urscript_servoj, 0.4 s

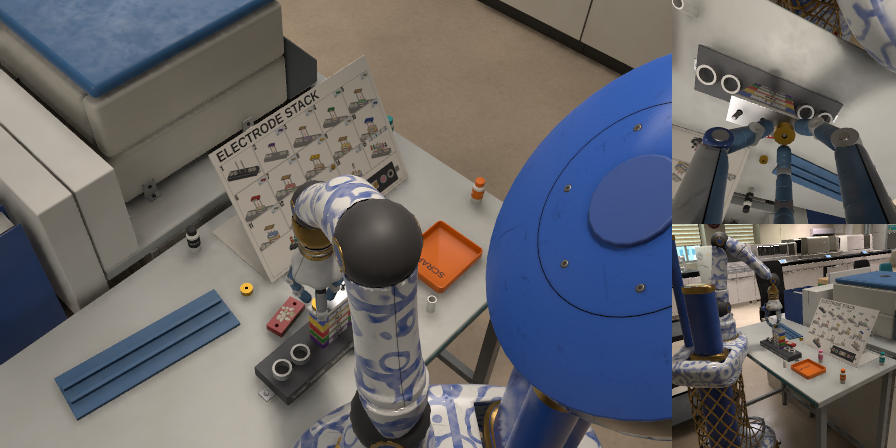R joints 10 3 -64 135 4 44 -110, 143 -280 1010, -1 1 -100, 84 54 0, 29, tips 0 -23 146, 20 11 147, -20 11 146. Torso joints 575. Base. Camera 173 466 2111, -5 -64 -77, -100 8 0
servoj([0.1820, 0.0558, -1.1197, 2.3564, 0.0676, 0.7692, -1.9228])
rq_move(203)
set_thumb([0.000, -0.023, 0.146])
set_index([0.020, 0.011, 0.147])
set_middle([-0.020, 0.011, 0.146])
set_torso([0.575])
set_base([0.000, 0.000, 0.0000])

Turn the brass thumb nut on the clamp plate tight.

servoj([0.2196, 0.0690, -1.0889, 2.3656, 0.0899, 0.7507, -2.1894])
rq_move(221)
set_thumb([0.000, -0.017, 0.147])
set_index([0.015, 0.008, 0.146])
set_middle([-0.016, 0.009, 0.146])
set_base([0.000, 0.000, -0.0001])
